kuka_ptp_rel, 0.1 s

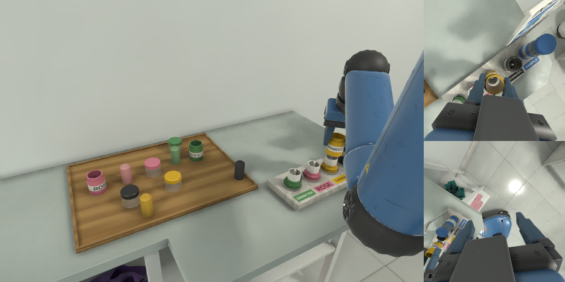R joints 0 38 77 0 -115 10, 637 -213 205, 0 0 -100, -17 -99 0, 94. L joints -12 6 107 0 -92 -1, 537 118 116, 36 -8 -93, -22 -98 0, 40. Torso joints 764. Base. Camera -103 397 475, 86 6 -51, 8 -100 1

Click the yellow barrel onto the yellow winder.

L: PTP_REL {A1 0.01, A2 -0.23, A3 -0.59, A4 -0.01, A5 0.82, A6 -0.02}
L: GRIP(29.9)
